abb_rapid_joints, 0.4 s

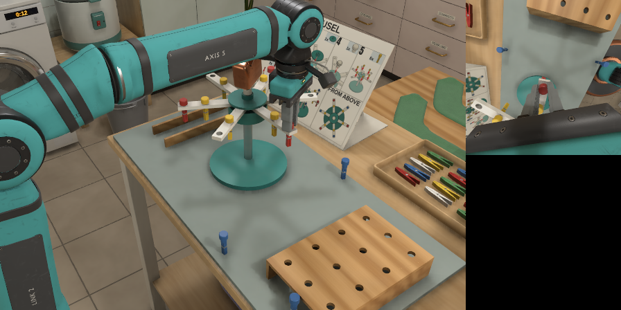R joints -18 1 90 0 89 -116, 636 184 225, 0 0 -100, -72 -69 0, 17. Camera 297 -625 807, 20 77 -61, 96 -27 -3
MoveAbsJ [-17.8,0.7,90.1,-0.2,89.0,-116.0], vmax, fine, tool0;
g_MoveTo 17.0;

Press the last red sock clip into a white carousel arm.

MoveAbsJ [-17.7,0.7,89.7,-0.2,89.5,-115.5], vmax, fine, tool0;
g_MoveTo 31.0;
